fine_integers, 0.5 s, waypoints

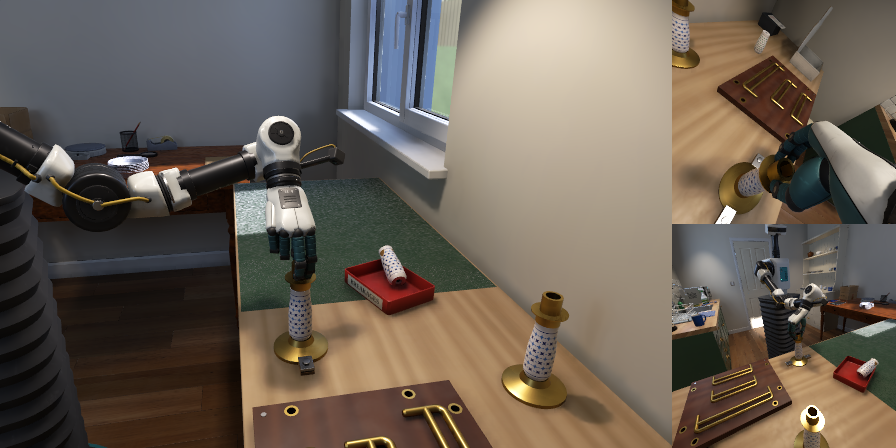R 544 -364 164, 0 0 -100, -24 -97 0, 22, tips 14 28 124, 24 65 125, 6 65 125, -10 43 56, -22 42 51. Base. Camera 240 -1007 526, 47 80 -37, 87 -49 2
54446,-36449,16360,31176,-3769,73,2201,1434,2813,12405,2372,6490,12529,560,6537,12463,-1007,4321,5565,-2211,4198,5083,0,0,0

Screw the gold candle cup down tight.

54382,-36363,16469,31226,-3355,-25,797,1576,3211,12308,2374,6209,12431,560,6431,12363,-1022,4342,5546,-2139,4122,5074,12,1,-1
